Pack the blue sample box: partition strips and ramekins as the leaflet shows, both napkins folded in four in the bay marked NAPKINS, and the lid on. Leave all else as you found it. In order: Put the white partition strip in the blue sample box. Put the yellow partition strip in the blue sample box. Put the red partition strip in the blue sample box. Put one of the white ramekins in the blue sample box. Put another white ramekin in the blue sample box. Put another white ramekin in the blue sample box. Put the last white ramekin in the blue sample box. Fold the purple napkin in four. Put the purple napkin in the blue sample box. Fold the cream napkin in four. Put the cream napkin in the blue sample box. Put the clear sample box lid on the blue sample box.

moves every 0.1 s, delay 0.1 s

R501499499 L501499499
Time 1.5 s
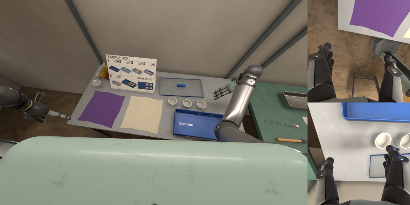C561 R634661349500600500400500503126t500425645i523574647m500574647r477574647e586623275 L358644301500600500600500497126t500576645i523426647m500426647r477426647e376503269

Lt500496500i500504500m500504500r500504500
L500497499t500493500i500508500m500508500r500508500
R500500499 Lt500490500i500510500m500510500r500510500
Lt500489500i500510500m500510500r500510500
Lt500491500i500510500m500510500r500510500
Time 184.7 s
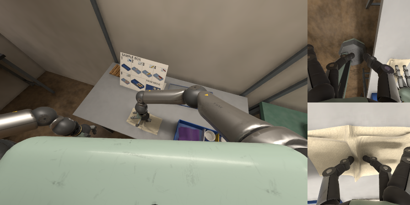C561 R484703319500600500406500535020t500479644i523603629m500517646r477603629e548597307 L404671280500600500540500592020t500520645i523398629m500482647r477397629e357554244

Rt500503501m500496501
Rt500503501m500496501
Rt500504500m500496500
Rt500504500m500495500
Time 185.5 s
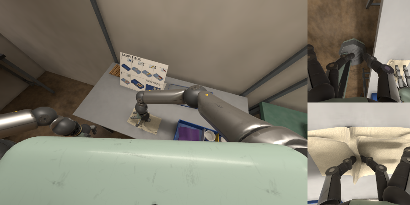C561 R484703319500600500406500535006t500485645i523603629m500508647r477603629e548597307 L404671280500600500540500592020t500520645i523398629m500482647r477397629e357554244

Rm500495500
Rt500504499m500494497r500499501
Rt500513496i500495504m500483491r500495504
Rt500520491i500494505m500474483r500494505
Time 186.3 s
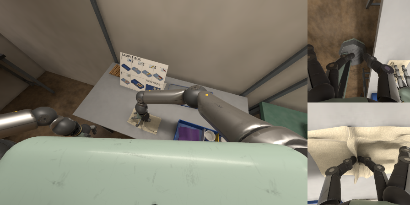C561 R484703319500600500406500535000t500486644i523596635m500504646r477596635e548597307 L404671280500600500540500592020t500520645i523398629m500482647r477397629e357554244

Ri500493504r500493504
R501500499i500496503r500496503
R501491499i500495503r500495503
R501480499i500495503r500495503
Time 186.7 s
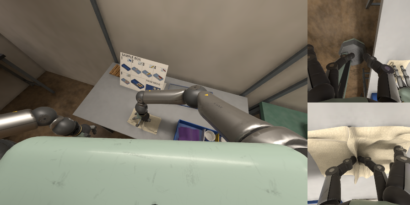C561 R484703319500600500406500535000t500486644i523588640m500504646r477588640e548597307 L404671280500600500540500592020t500520645i523398629m500482647r477397629e357554244

R501471499i500498501r500498501e505486510
R502466500i500498501r500498501e505483511
R501458500r500498501e504475514
R501451499i500498501e501461519
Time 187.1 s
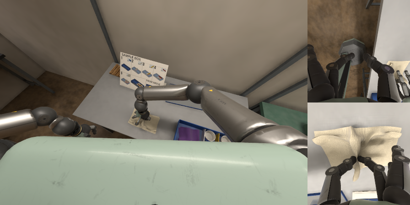C561 R484692319500600500406500535000t500486644i523585642m500504646r477585642e551591311 L404671280500600500540500592020t500520645i523398629m500482647r477397629e357554243

R502447498r500498501e499449521
R505447497i500498501e499443519
R515451493e507441516
R527457488499500499500r500499500e515442512
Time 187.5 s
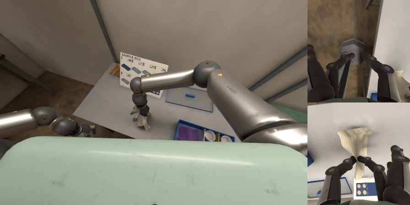C561 R484670318500600501406499535000t500486644i523583643m500504646r477583643e552572319 L404671280500600500540500592020t500520645i523398629m500482647r477397629e357554243

R539470483i500499500e527458506
R546482479r500498501e537477502 Le500499502
R548489478499499500500i500498500r500497501e540489499
R550491477i500497501e543492496 Le500503498
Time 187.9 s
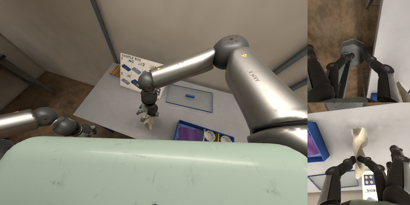C561 R499657312500600501406500535000t500486644i523581644m500504646r477581644e564554322 L404672281500600501540499592020t500520645i523398629m500482647r477397629e357554244

R549489477i500497501e543491494
R548491476r500499500e543493492
R548489477e544493488
R549491478499499500500e547493484
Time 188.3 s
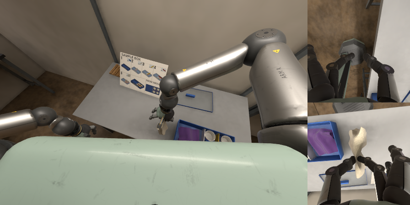C561 R520652302500600500406500534000t500486644i523578645m500504646r477578645e583549320 L404671280500600500540500592020t500520645i523398629m500482647r477397629e356554243

R547492479e546494481
R543494481e541495480
R538497483e538498479
R532500487e534503479
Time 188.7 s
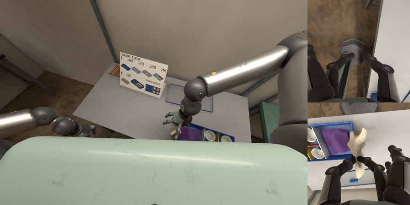C561 R539649293500600500406500533000t500486644i523578645m500504646r477578645e603547312 L404671280500600500540500592020t500520645i523398629m500482647r477397629e356554243

R524501491e531514479
R516502493e529535477
R513502496e527548473
R510502498e517534480
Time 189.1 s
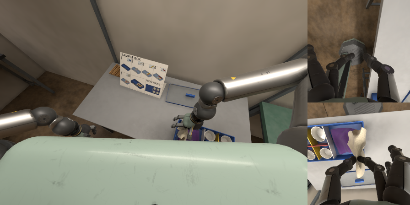C561 R550649289500600499406500533000t500486644i523578645m500504646r477578645e617554302 L404671280500600500540500592020t500520645i523398629m500482647r477397629e356554243

R506501499e507514491
Re500503499
R499499499
hold
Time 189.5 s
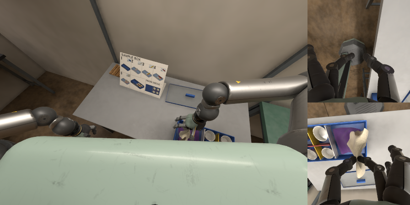C561 R553650289500600499406500534000t500486644i523578645m500504646r477578645e622563296 L404671280500600500540500592020t500520645i523398629m500482647r477397629e356554244

hold
hold
hold
hold
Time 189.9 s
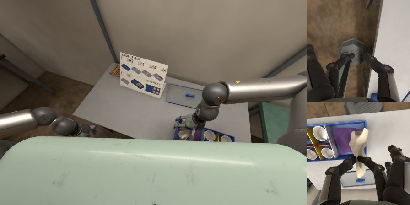C561 R553650289500600499406501534000t500486644i523578645m500504646r477578645e622563296 L404671280500600500540500592020t500520645i523398629m500482647r477397629e356554243

hold
hold
hold
hold
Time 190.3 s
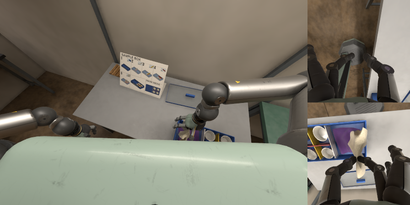C561 R553650289500600499406501534000t500486644i523578645m500504646r477578645e622563296 L404671280500600500540500592020t500520645i523398629m500482647r477397629e356554243

hold
hold
hold
hold
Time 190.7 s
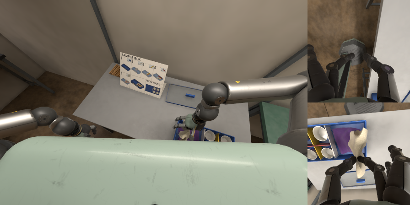C561 R553650289500600499406501534000t500486644i523578645m500504646r477578645e622563296 L404671280500600500540500592020t500520645i523398629m500482647r477397629e356554243

hold
hold
hold
hold
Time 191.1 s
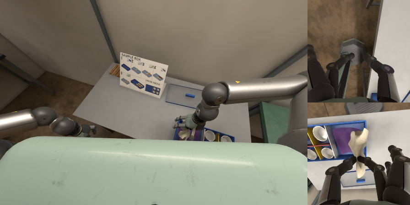C561 R553650289500600499406501534000t500486644i523578645m500504646r477578645e622563296 L404671280500600500540500592020t500520645i523398629m500482647r477397629e356554243

hold
hold
hold
hold
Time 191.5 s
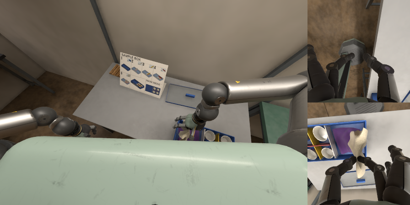C561 R553650289500600499406501534000t500486644i523578645m500504646r477578645e622563296 L404671280500600500540500592020t500520645i523398629m500482647r477397629e356554243

hold
hold
R498510499e496500504
R495521501501500500500e492505507
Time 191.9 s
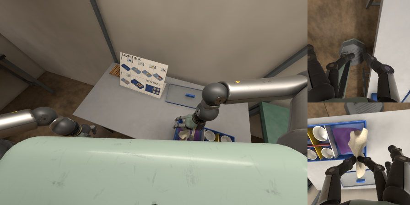C561 R552650289500600499406501534000t500486644i523578645m500504646r477578645e622563296 L404671280500600500540500592020t500520645i523398629m500482647r477397629e356554243

R494530503e492518503
R496536501
R505537497
R516534494
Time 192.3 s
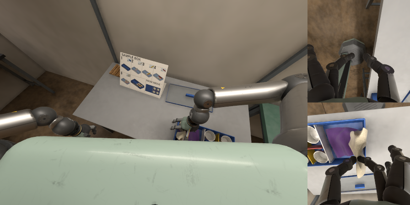C561 R551664290501600500406501533000t500486644i523578645m500504646r477578645e619570297 L404671280500600500540500592020t500520645i523398629m500482647r477397629e356554243

R524532491
R527530490501500501500
R527528490
R526525490
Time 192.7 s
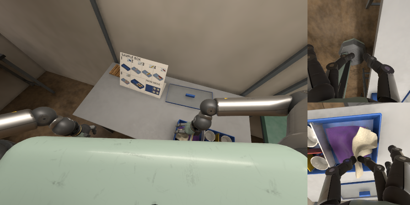C561 R560678287501600500406501533000t500486644i523578645m500504646r477578645e626576286 L404671280500600500540500592020t500520645i523398629m500482647r477397629e356554243

R523521492
R521517492e511497481
R520516492
R519515493
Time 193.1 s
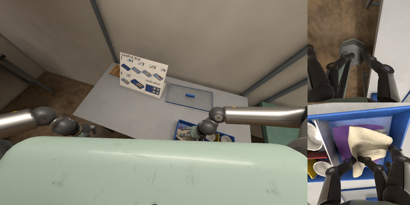C561 R570687283500600500406500533000t500486644i523578645m500504646r477578645e633576276 L404671281500600500540500592020t500520645i523398629m500482647r477397629e356554244

R519514493
R516512494
R509507496
hold
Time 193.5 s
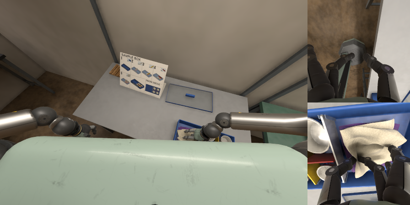C561 R578693281500600500406500533000t500486644i523578645m500504646r477578645e637575269 L404671281500600500540500592020t500520645i523398629m500482647r477397629e356554244

R500500499
hold
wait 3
Rt500514494i500506497m500481488r500507497
R500499499t500504498i500517491m500498497r500514493
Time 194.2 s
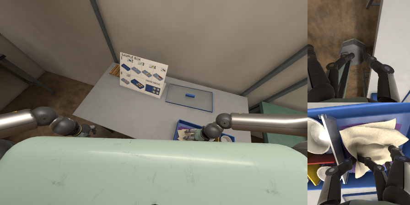C561 R578693281500600500406500533000t500486644i523578645m500504646r477578645e637575268 L404671281500600500540500592020t500520645i523398629m500482647r477397629e356554244

Rt500497501i500520488m500511501r500518489
Rt500496501i500515490m500513501
Rt500495502i500510492m500513502r500512491
Rt500497501i500506495m500506501
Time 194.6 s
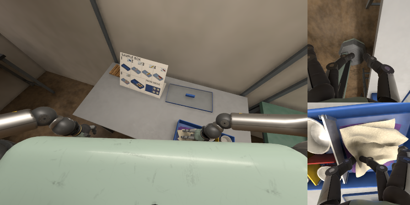C561 R578693281500600500406500533009t500485644i523596634m500511646r477594636e637575268 L404671281500600500540500592020t500520645i523398629m500482647r477397629e356554244

Rm500501500r500505496
Rm500499500
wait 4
R499500499
hold
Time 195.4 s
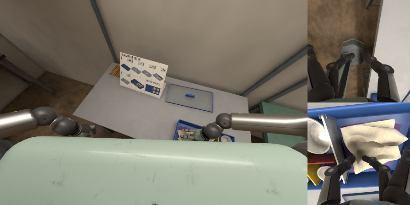C561 R578693281500600500406500533016t500482645i523602630m500516647r477602629e637575268 L404671281500600500540500592020t500520645i523398629m500482647r477397629e356554244

hold
hold
R500488498
R499478496
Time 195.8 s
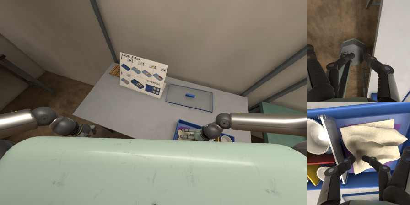C561 R577693281500600500406500533016t500482645i523602630m500516647r477602629e637575268 L404671281500600500540500592020t500520645i523398629m500482647r477397629e356554244

R493481487
R489491478
R488500477
R490508482
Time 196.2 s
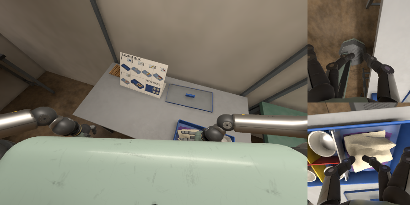C561 R574686274500600500406500533016t500482645i523602630m500516647r477602629e638574266 L404671281500600500540500592020t500520645i523398629m500482647r477397629e356554244

R495515489
R499518496e493509506
R500519499
R501519500500501500500
